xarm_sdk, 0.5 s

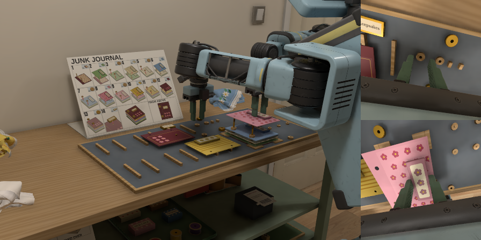R 413 22 103, 0 0 -100, 0 -100 0, 33. L 613 137 51, 0 0 -100, -1 -100 0, 31. Base. Camera -486 1040 514, 76 -57 -32, -59 -81 3
right.set_servo_cartesian([413.3, 21.6, 102.6, 179.9, 0.0, -0.1])
right.set_gripper_position(256)
left.set_servo_cartesian([613.0, 137.5, 50.8, 179.9, 0.3, -0.8])
left.set_gripper_position(237)
base.move(0.0, 0.0, 0.0)

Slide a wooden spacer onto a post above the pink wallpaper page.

right.set_servo_cartesian([413.3, 21.9, 71.8, 180.0, 0.0, -0.1])
right.set_gripper_position(221)
left.set_servo_cartesian([612.4, 138.2, 25.5, 180.1, -0.1, -0.3])
left.set_gripper_position(0)
